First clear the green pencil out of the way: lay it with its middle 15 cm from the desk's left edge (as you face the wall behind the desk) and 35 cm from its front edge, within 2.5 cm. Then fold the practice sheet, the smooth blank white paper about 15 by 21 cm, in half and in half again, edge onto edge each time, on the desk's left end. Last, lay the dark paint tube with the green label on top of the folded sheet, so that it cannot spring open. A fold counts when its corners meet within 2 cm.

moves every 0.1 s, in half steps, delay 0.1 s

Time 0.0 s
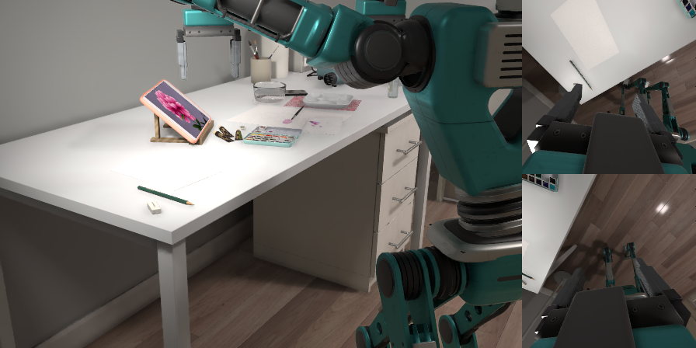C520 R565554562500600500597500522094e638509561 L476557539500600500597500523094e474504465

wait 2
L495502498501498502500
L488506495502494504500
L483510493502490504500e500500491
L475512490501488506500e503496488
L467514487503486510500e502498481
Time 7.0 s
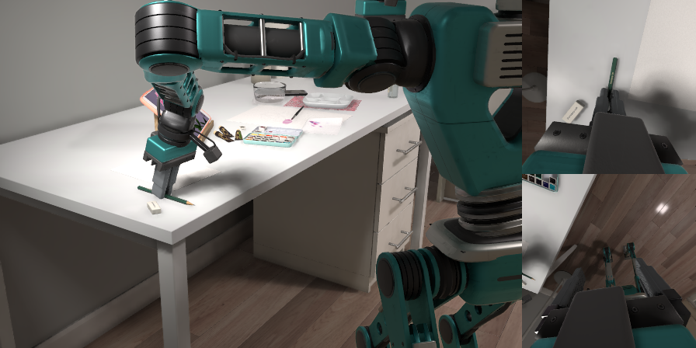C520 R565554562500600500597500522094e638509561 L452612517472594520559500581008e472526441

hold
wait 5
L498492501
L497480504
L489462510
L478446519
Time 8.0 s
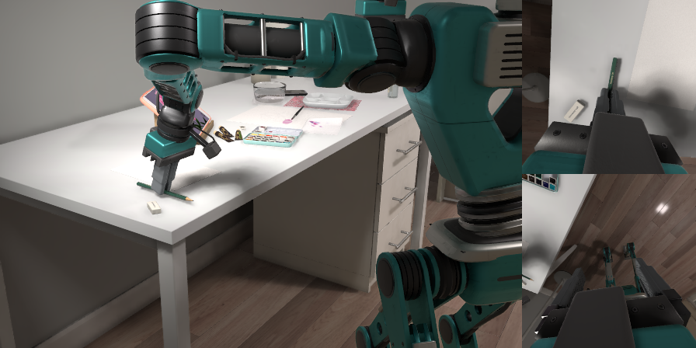C520 R565554562500600500597500522094e638509561 L451609518473594520559500580007e472525441

L457452539
L438474559
L426492572
L421498576
L420500577
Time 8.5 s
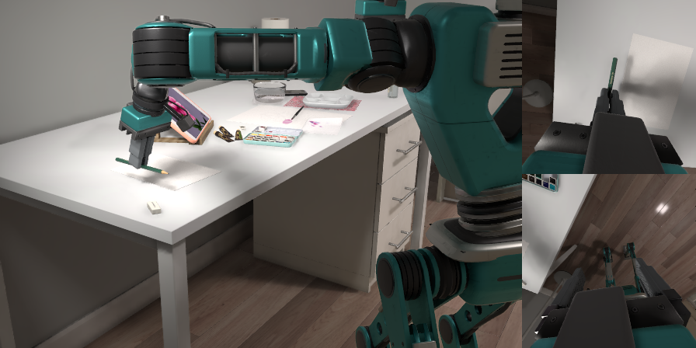C520 R565554562500600500597500522094e638509561 L436601532473594520559500580007e469532449

L419500575
L422500573
L424500572
L436514560
L453532545
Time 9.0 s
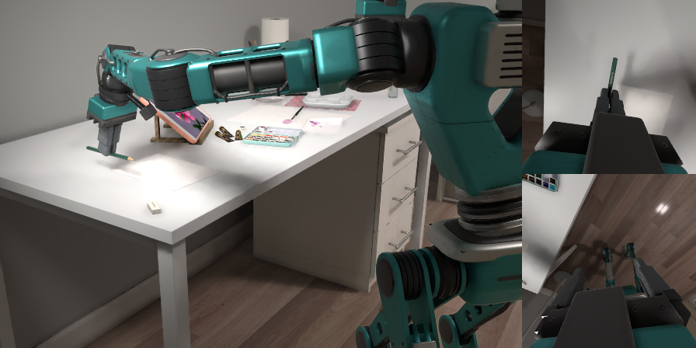C520 R565554562500600500597500522094e638509561 L415601552474594520559499580007e469547476

L469540528
L483540515
L489534505
L496524500
L498514501
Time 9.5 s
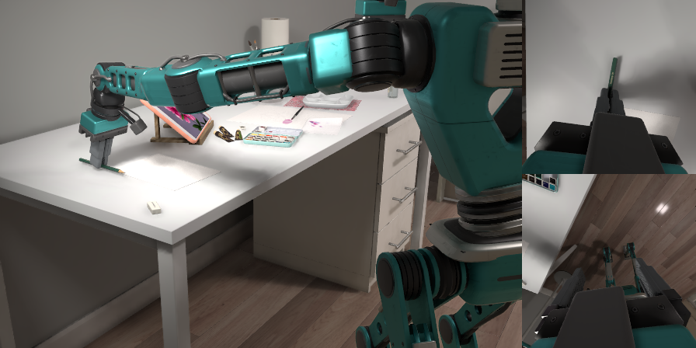C520 R565554562500600500597500522094e638509561 L409611557473594520559500580007e474552492

hold
hold
hold
R496510495504494503460 L499500498500500500540
R488522490508488507460 L499500498500500500540
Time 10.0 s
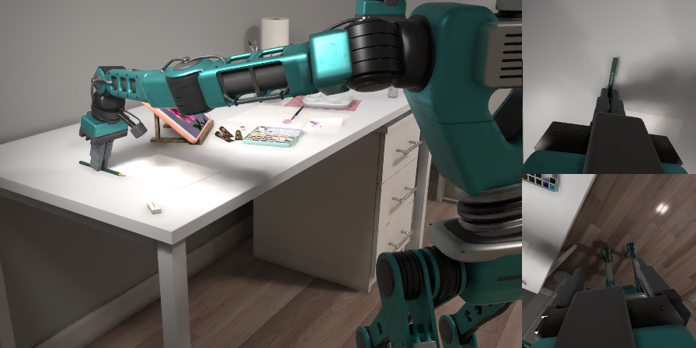C520 R565554562500600500597500523094e638509561 L409612558473594520559500580007e474552493

R481536483514482511460 L500500500500500500540
R476544478518478514460 L500498500500500500540
R475548476519474515463 L503488501500500500540
R475548476519474515500 L508472503500500500535
R474548475519474515500 L519454506498500496500e490476489
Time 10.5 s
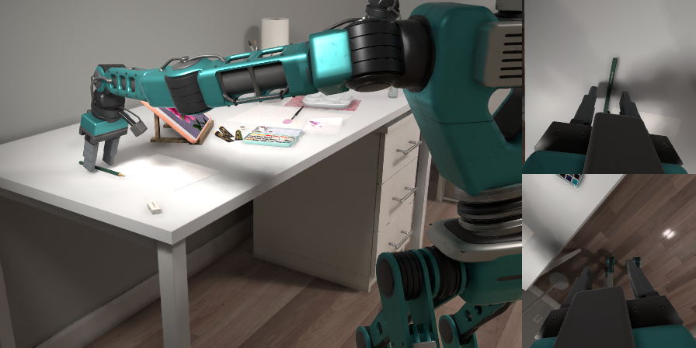C520 R559566557487598514590506542059e639513562 L410610558473594520559500580048e474552492

R473548476516474514500 L532446511495500494500
R473548476516474514500 L555464518489502486500
R473548476519474515500 L577492525482502477500
R474548475519474515500 L584510530481502476500
R474548475519474515500 L578516527485502478500
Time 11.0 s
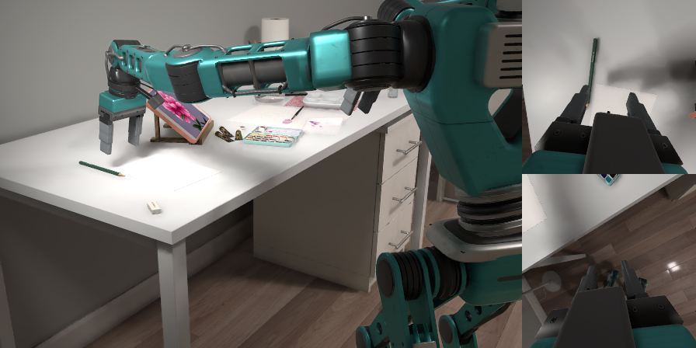C520 R552579550468592525576509564045e637519564 L424602562485598511560500580069e474547495

R474548475519474515500 L559516520491500486500
R472548474519474515500 L535514512
R470552475519474515500 L516508506
R468558475519476515500
R468566480516478514500 L500500500
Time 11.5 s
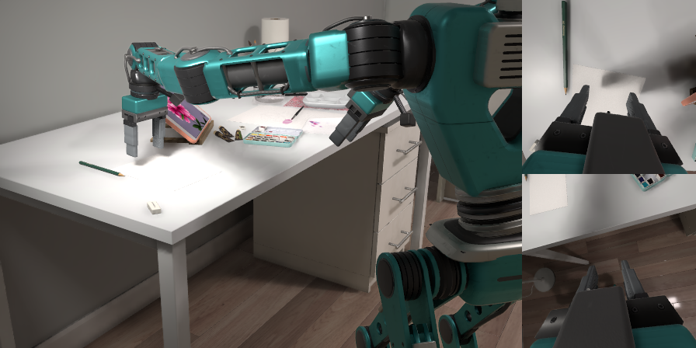C520 R544593543449581530556505582045e633527564 L435605566493600505560500580069e477549500

R465572484515480513500
R465572492512484510500
R469570500507488505500
R471568505504494503500
R473566509503498501500
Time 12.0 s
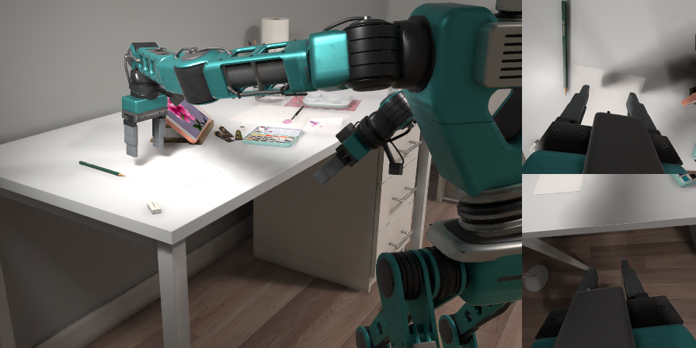C520 R535613540438573529543500590045e626542562 L435605566493600506560500580069e477549500

R480550510
R488532508
R493516503
hold
hold
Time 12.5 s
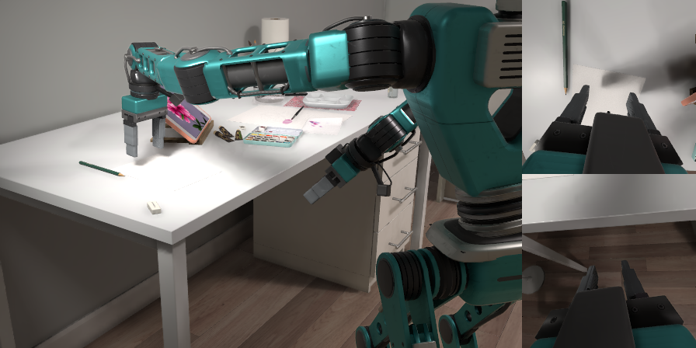C520 R530623542437572530543500590045e622550559 L435605566493600506560500580069e477549500

hold
L495512503
L488526503501502502500
L488532503
L490532503
L501528502499500498500
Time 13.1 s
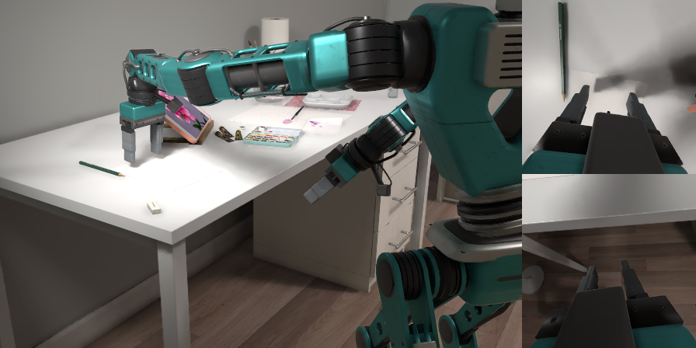C520 R530623542437572530543500590045e622550559 L433610567492600506561500579069e478551502

L513522500497498495500
L532514498493496490500
L550514498489494483500
L556512497489494481500
L559510498490494480500
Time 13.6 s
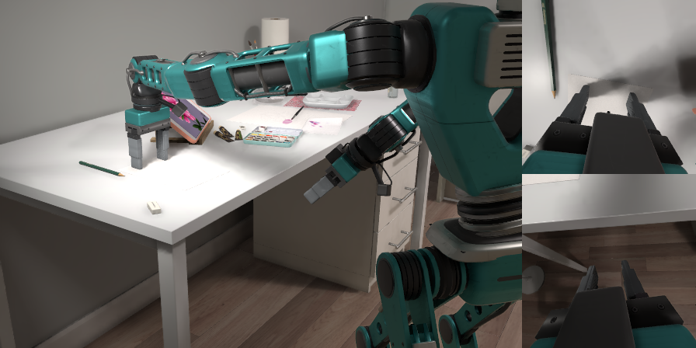C520 R531622542437572530543500590045e622550559 L439613567499600501559500581070e481552506

L558510496490494478500
L560510495489494477500
L561510497489494477500
L561510497489494477500
L560510495489494477500
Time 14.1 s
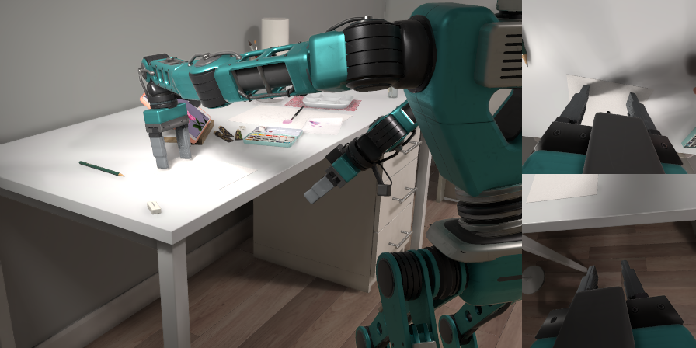C520 R531622542437572530543500590045e622550559 L453612566516598491554499584070e483553508

L560510495489494477500
L560510495489494477500
L558510496490494478500e508508507
L559510498491494478500e505508506
L559510498491494478500
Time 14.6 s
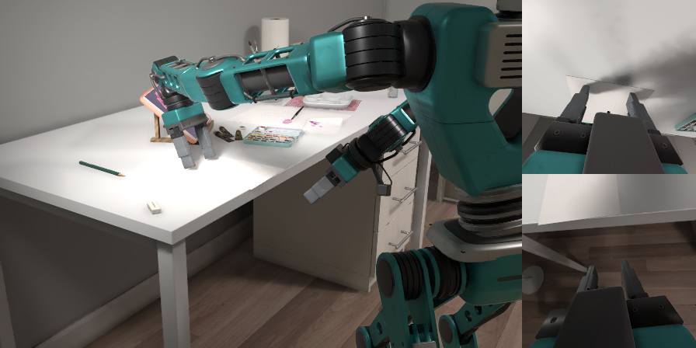C520 R531622542437572530543500590045e622550559 L468612565533592481550499587070e485554511

L558512496489494477500
L558512496489494477500
L558512496490494478500
L556512497490494480500
L549512496491494482500
